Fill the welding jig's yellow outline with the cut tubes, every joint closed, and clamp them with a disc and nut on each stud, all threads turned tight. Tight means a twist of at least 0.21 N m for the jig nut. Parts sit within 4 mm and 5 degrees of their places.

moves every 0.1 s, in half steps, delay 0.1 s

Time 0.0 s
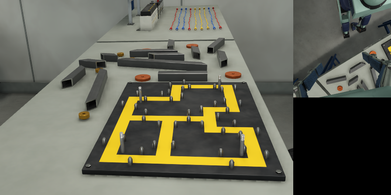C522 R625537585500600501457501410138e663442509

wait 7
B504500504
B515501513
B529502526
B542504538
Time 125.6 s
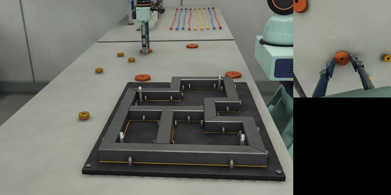C522 R495595644500600501488500401054e542491577

hold
hold
hold
hold
R500472500
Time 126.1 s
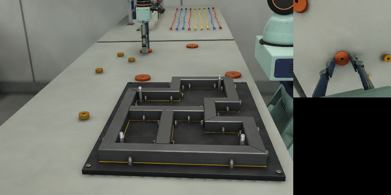C522 R495595644500600501488501401054e542491577

R500442496
R499416471
R498410438
R496430403
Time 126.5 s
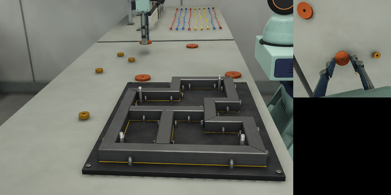C522 R495580637499600501488501401054e545480570

R496458381
R496480368e518440411
R498492367e519452417
R496498363e523456421
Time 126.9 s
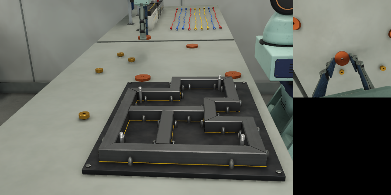C522 R494574610499600501488501401054e550466551

R496498368e525462429
R496498368e526468436
R496498368e528472439
R497498365e529476441
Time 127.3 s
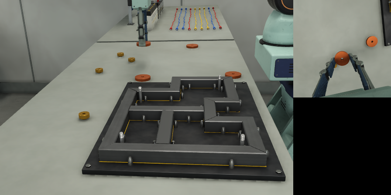C522 R493574580499600501488501401054e556458536

R496500368
R496500368
R496498368
R498498367
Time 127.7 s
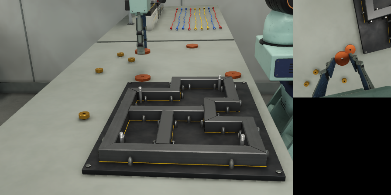C522 R492574551499600501488501401054e562455524

R496498368
R496498368
R496498366e513504449
R497498369
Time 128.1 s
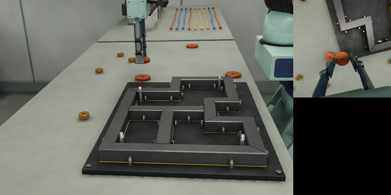C522 R491574521499600501488501401054e565454514

R496500368
R496502370
R496506381
R498516411
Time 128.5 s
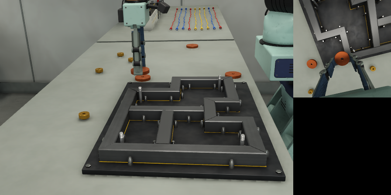C522 R491574493499600501488501401054e565458503

R499524449
R500518478
hold
hold
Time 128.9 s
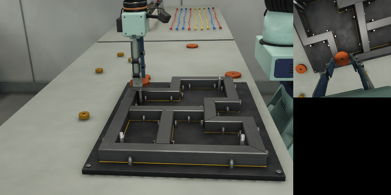C522 R491578486499600500488500401054e564460500

hold
R498504501
R498508501
R500514500
